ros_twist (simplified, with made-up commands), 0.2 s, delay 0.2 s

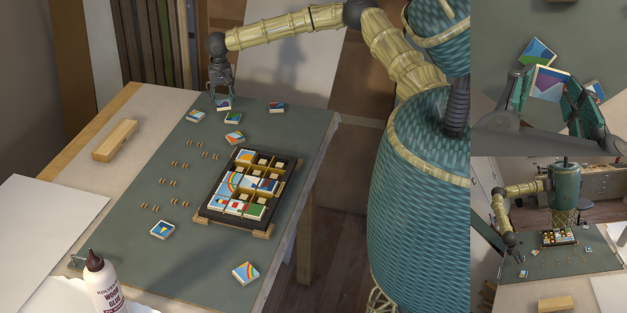R 822 -509 1003, 1 0 -100, 87 50 1, 51. Base. Camera 86 961 2073, 34 -70 -63, -92 -38 -8

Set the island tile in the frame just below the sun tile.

twist: {linear: {x: -0.203, y: 0.201, z: 0.002}, angular: {x: 0.03, y: 0.01, z: 0.91}}
gripper: {position: 0.046}
cmd_vel: {linear: {x: 0.000, y: 0.000}, angular: {z: 0.00}}
